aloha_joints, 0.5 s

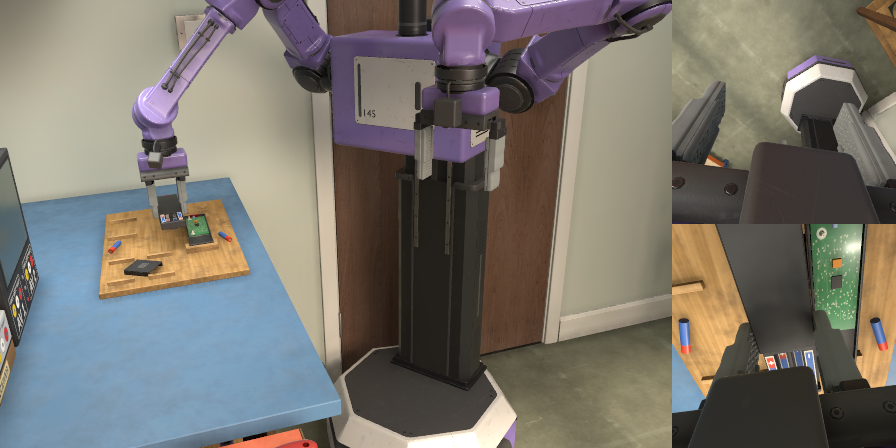R joints 139 -9 -18 103 41 -50 108, 499 -321 76, 0 0 -100, -82 57 0, 47. L joints 152 52 35 99 -25 -103 61, 488 327 250, 0 0 -100, 0 -100 0, 94. Torso joints 696. Camera 1266 699 526, -74 -56 -38, -59 80 -4
[2.649, 0.906, 0.608, 1.734, -0.439, -1.801, 1.060, 1.00, 2.431, -0.162, -0.323, 1.796, 0.719, -0.871, 1.884, 0.50, 0.696]

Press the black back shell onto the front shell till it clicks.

[2.649, 0.907, 0.608, 1.733, -0.439, -1.800, 1.059, 1.00, 2.422, -0.201, -0.297, 1.786, 0.740, -0.876, 1.949, 0.40, 0.696]
